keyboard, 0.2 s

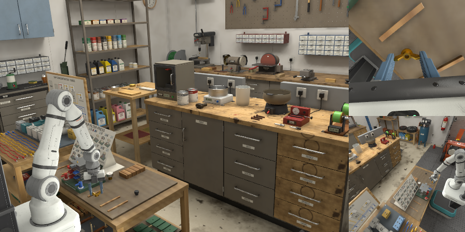R -477 900 1567, 0 100 -1, 97 0 25, 47. Base. Camera 954, -1 29 96, 100 5 0

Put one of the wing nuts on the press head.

> a9 r34 w20 q2 x10
